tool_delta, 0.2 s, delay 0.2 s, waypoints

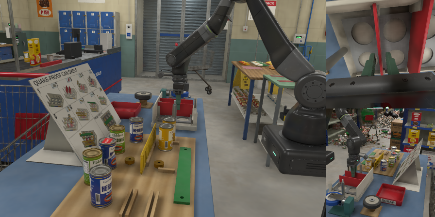R 81 342 1161, 0 100 0, 12 0 99, 22. Base. Camera 419, 1 29 96, 100 -4 0

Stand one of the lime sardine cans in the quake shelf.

R509489420500500499540 B500500500
